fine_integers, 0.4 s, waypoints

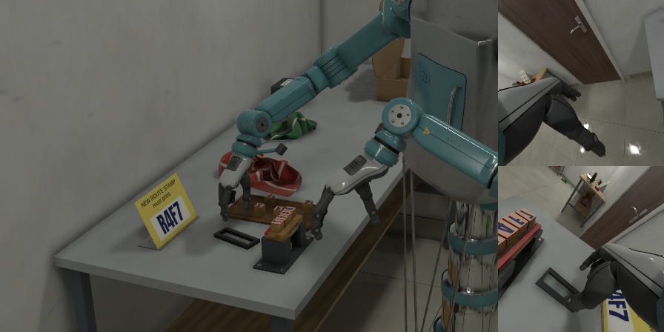R 495 -299 82, 0 0 -100, 85 53 0, 41, tips 15 8 124, 15 85 125, 6 43 74. L 439 243 287, 0 0 -100, -100 0 0, 96, tips 15 12 123, 21 -106 124, 4 -106 125. Base. Camera 998 1490 984, -27 -88 -39, -95 31 -5
49513,-29911,8228,-15278,-27420,1,4103,1525,789,12397,1530,8481,12512,642,4305,7404,43850,24288,28651,-22213,22215,-1,9600,1519,1195,12311,2121,-10563,12425,410,-10616,12530,0,0,0

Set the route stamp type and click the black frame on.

49567,-29908,1427,-15447,-27343,27,4129,1521,801,12399,1533,8501,12512,643,4312,7333,43877,24258,28662,-22206,22216,-1,9600,1517,1194,12311,2121,-10562,12426,410,-10614,12531,-1,0,0
